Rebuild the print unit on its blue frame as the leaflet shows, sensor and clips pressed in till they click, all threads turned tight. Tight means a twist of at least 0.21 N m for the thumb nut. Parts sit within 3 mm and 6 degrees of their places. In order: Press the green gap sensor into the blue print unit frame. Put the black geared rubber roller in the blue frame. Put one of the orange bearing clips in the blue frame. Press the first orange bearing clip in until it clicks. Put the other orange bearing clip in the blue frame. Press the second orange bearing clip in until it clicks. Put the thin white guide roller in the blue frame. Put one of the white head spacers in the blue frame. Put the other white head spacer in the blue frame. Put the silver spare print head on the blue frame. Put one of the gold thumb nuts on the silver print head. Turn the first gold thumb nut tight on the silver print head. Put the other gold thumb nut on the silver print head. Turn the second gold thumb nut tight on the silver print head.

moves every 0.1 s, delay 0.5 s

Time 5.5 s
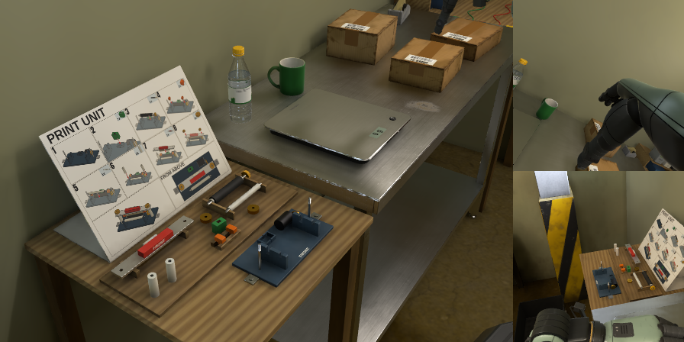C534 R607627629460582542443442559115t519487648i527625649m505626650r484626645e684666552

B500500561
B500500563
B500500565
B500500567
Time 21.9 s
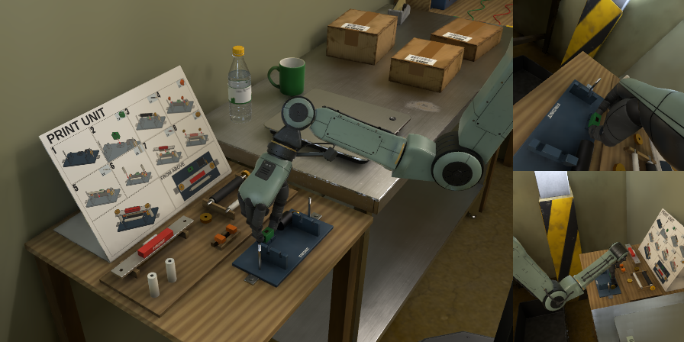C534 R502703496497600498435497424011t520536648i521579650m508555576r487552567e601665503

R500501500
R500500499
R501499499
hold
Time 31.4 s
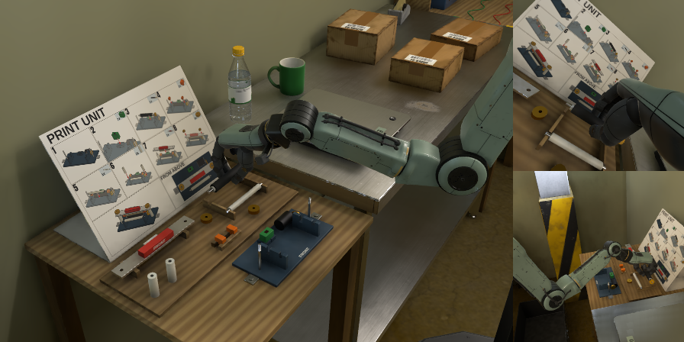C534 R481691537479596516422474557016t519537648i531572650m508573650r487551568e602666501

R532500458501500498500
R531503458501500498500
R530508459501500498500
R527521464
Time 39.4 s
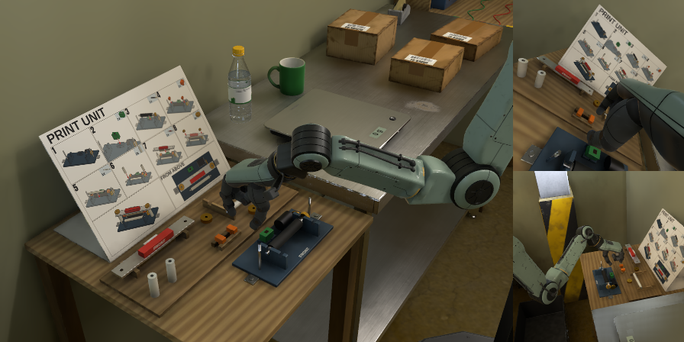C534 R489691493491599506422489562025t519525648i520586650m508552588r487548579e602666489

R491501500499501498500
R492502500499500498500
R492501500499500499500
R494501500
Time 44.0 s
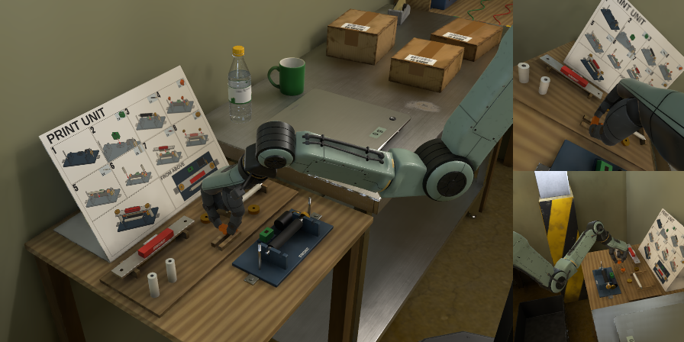C534 R481694491501600498422502563006t520538648i521574650m508553577r487550568e588660488

R514507493
hold
R501501499
hold
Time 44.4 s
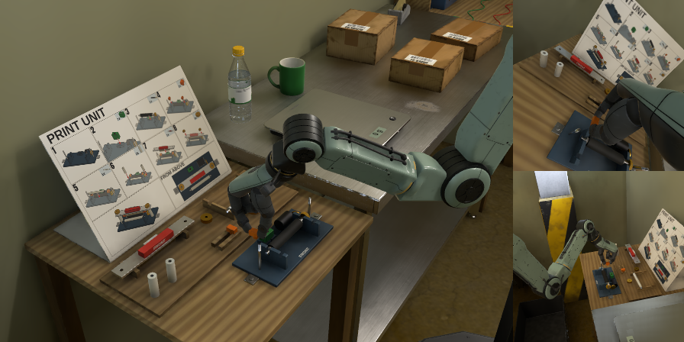C534 R498692483508599493422511562007t520538648i521574650m508554576r487552568e596664487

hold
hold
R500501500
R500503499501499499500
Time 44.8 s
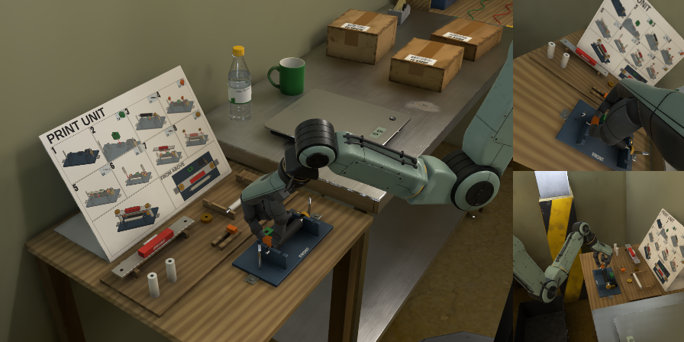C534 R503694480511599492422513561007t520538648i521574650m508554576r487552568e601665487

R500504499
R500503500500500500500
R499503501
R498502502
R498502502
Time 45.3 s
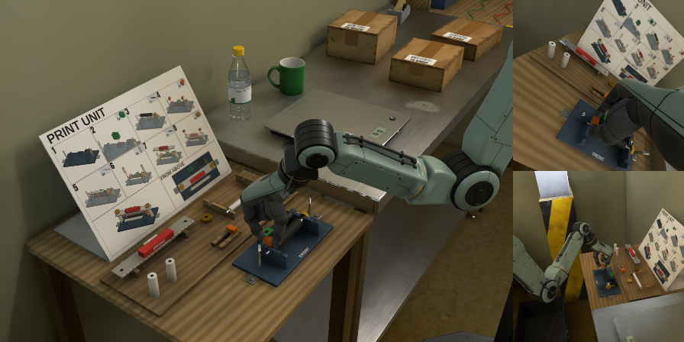C534 R503694480511599492422514561007t520538648i521574650m508554576r487552568e601665487

R498502501500500501500
R500501499503500504500
R503501498505500507500
R504501498505500508500
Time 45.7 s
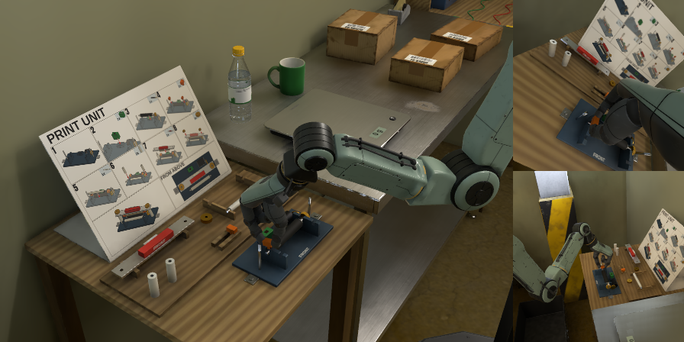C534 R503695480512599493421514560007t520538648i521574650m508554575r487552568e601665487

R504502498504500507500
hold
R500501499501500501500
hold
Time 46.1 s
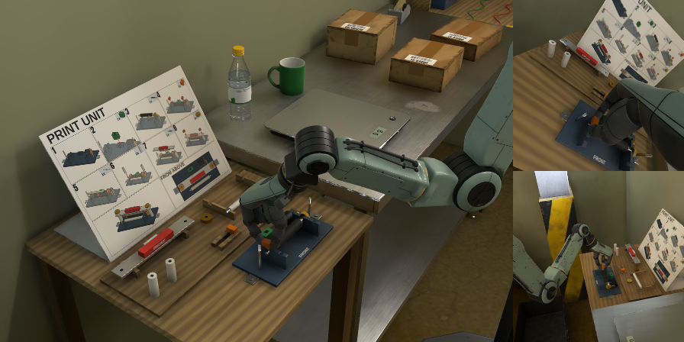C534 R502696480508600495421509561007t520538649i521574650m508554575r487552568e602666487

hold
hold
R500500500t501505499i501495499
Rt499500500i500499500
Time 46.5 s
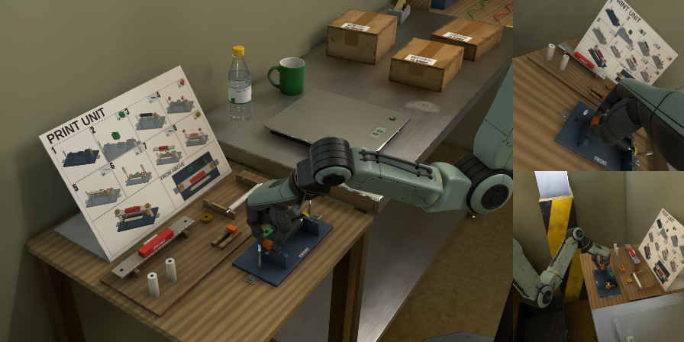C534 R503696480500600500421500561007t520538649i521574650m508554575r487552568e608667487

R500499500t500499500i500501500
hold
Rt500499500i500501500
hold
R500496500t500496500i499504500
R500493500
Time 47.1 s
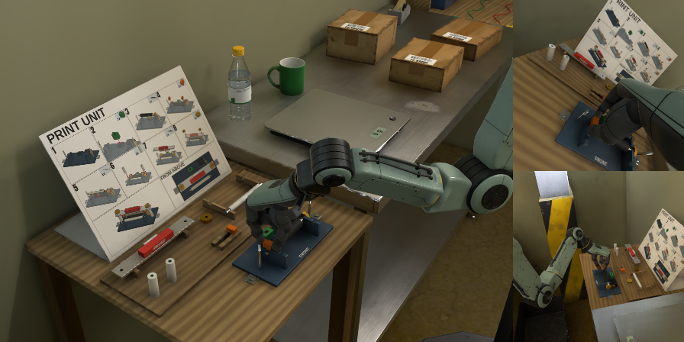C534 R503696480500600501421499561008t520537649i521575650m508554575r487552568e608667487

R500492500t500498500m500500502r500499503
R502493499m500496505r500497507
R511496495499498499500m500499506r500497508
R519499491499497499500m500499509r500498507
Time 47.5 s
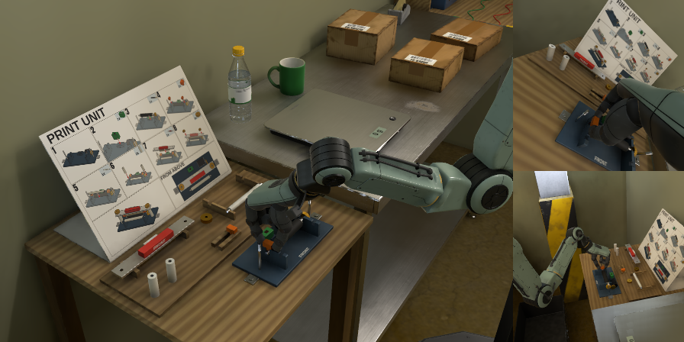C534 R503696480500600501421500561011t519536649i521576651m508554575r487552568e608667487

R514499493m500501507r500500505
Rm500500506r500500503
Rr500500502
R499501500m500500503
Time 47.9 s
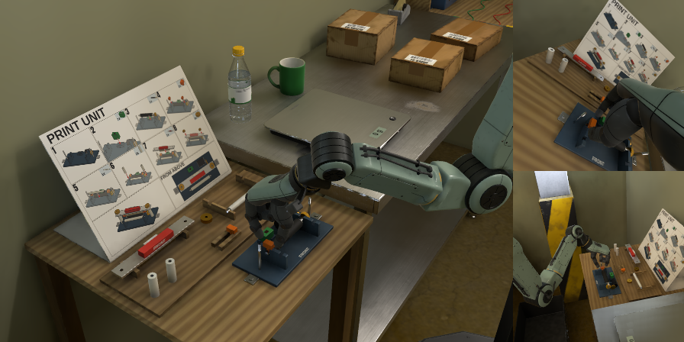C534 R503693480500600500421499561015t519533649i520580650m508553578r487550571e607667487

hold
hold
R500502500
R499506499
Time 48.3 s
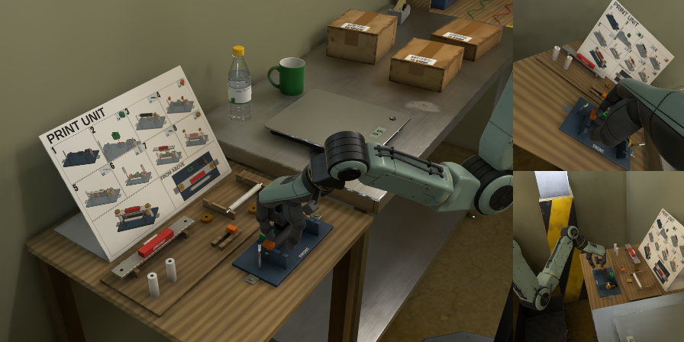C534 R509692477500600500419500559014t519533649i520580651m508552587r487549579e611668487

R500507499
R501510499
R500512500
R501514499
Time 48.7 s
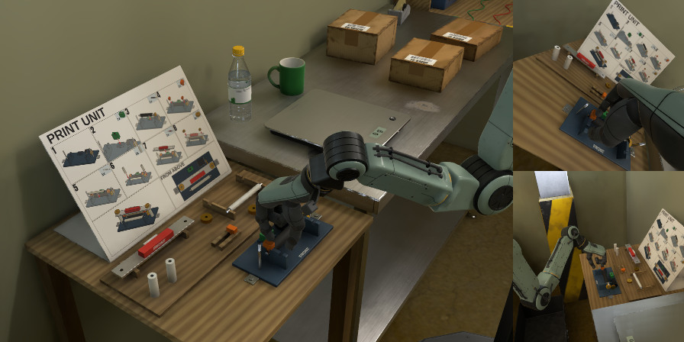C534 R509693477500600500419501559014t519533649i520580651m508552590r487548580e611668487

Ri500501500
hold
R501508500
R501504500i499502501
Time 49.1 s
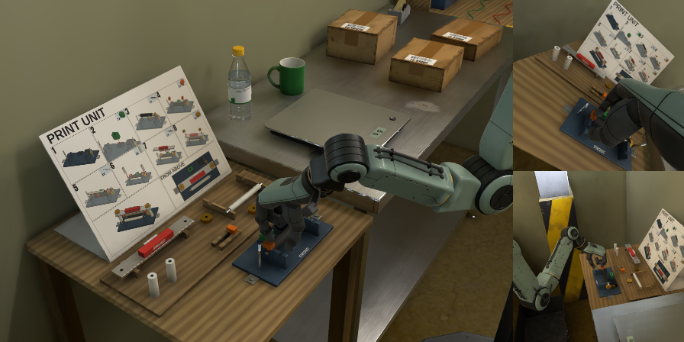C534 R508693477499600500419499559014t519533649i520579650m508552590r487548580e612668487

R501500500
R501497500
R501497500
hold
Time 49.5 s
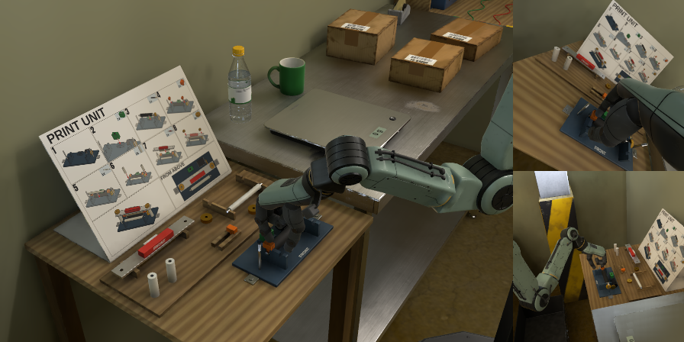C534 R508694477498600500419498559014t519533649i520579649m508552590r487548580e612668487

R500499500i500499500
hold
R499499500
R498492502
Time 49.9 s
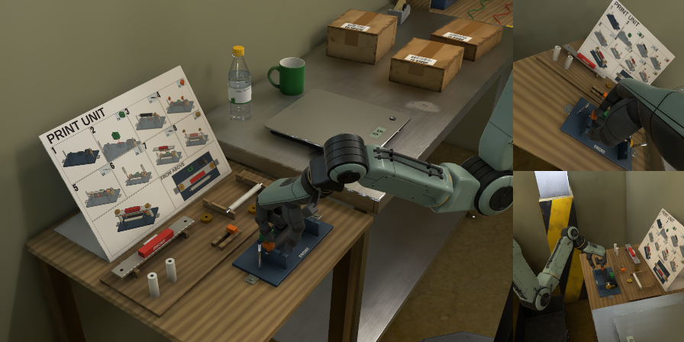C534 R509693477500600500419500559015t519533649i520581650m508552590r487548580e612668487

R495485506
R484486515
R473492525500501500500t500499500i500501500
R466497531500502500500t500496500i499503500
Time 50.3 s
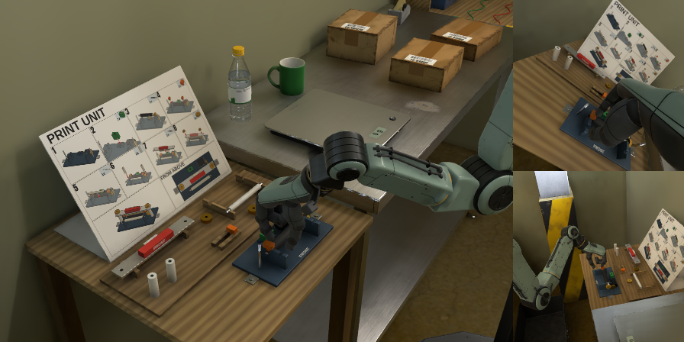C534 R509692477500600500419501559014t519533649i520580650m508552590r487548580e611668487

R465500532500503501500
R466504532500503501500i500502500
R468508530
R477513522500501501500
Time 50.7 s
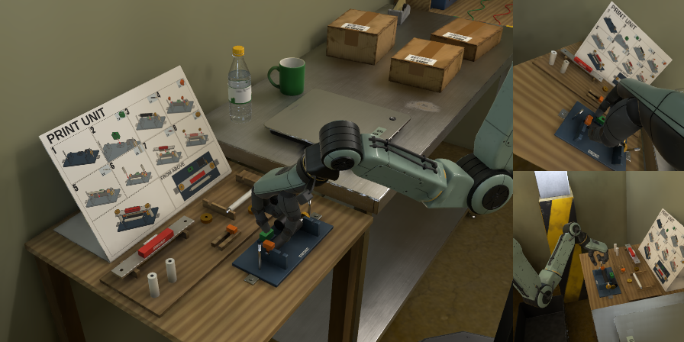C534 R505688480500600500419501559014t519533649i520580650m508552590r487548580e607667487

R487516513501501501500
R494511505501501501500
hold
hold
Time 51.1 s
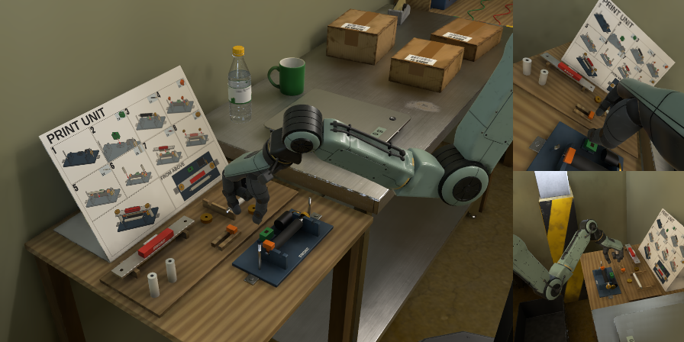C534 R490688494501600499422501562019t519529649i520582650m508552590r487548580e595663490

hold
R500501500
hold
hold
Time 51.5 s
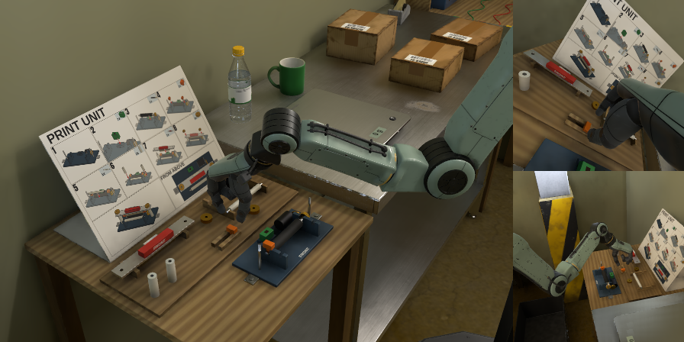C534 R483693501501600499422501563019t519529649i520583650m508552590r487548580e591661492

hold
R501508500
R501516501
R501518501
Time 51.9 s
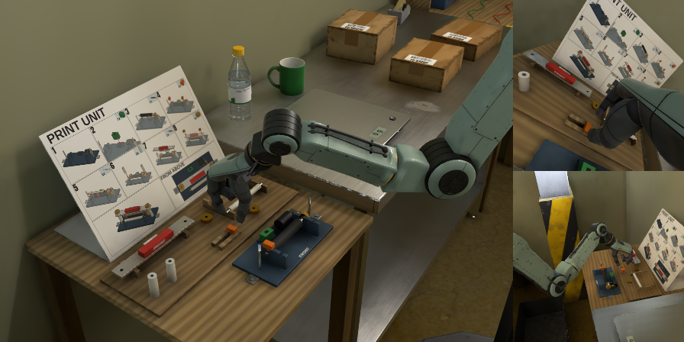C534 R483693501500600500423500563019t519529649i520583650m508552590r487548580e591661492

R500515500
R500512500
R501510500
R500506500
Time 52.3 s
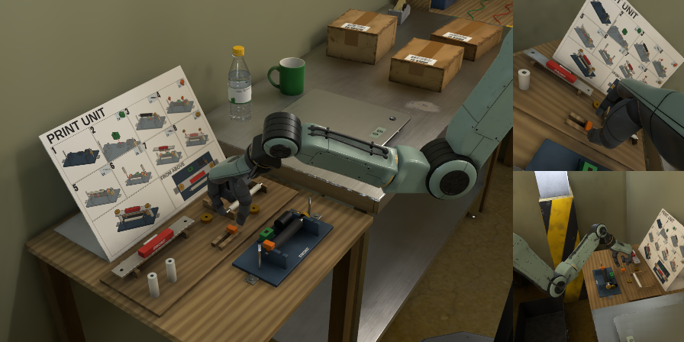C534 R483696501500600500423501563019t519529649i520583650m508552590r487548580e591662492

hold
hold
Rt500503500i500497500
Rt500507500i500494500
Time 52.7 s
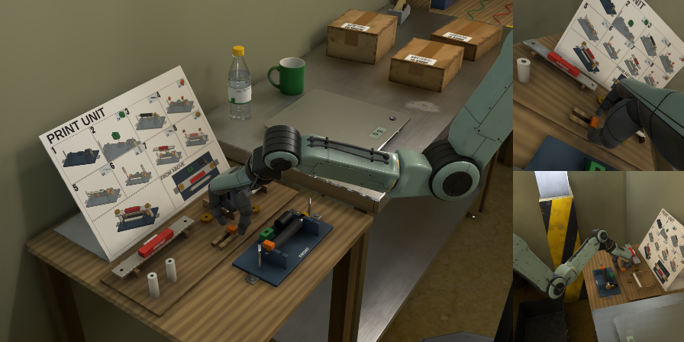C534 R483702501500600500423501563019t519529649i520583650m508552590r487548580e593662492

Ri500494500
Rt500505500i501493500
Rt500504500i501494500
Rt500505500
Rt500503499i500496499
